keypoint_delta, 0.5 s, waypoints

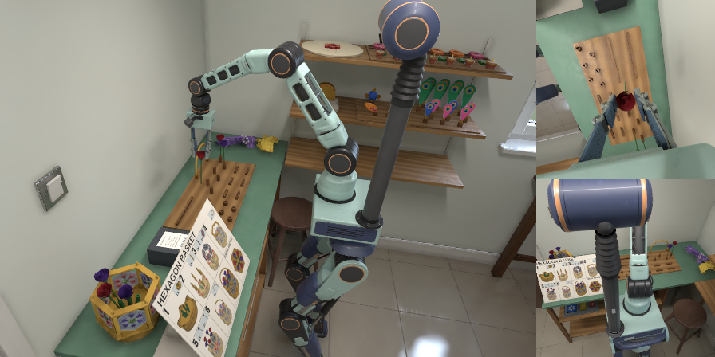R -232 709 1226, -5 100 1, -99 -5 13, 38. Base. Camera 970, 3 55 83, 100 -6 0

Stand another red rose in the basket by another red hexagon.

R493477322481502500493497496 B500500500
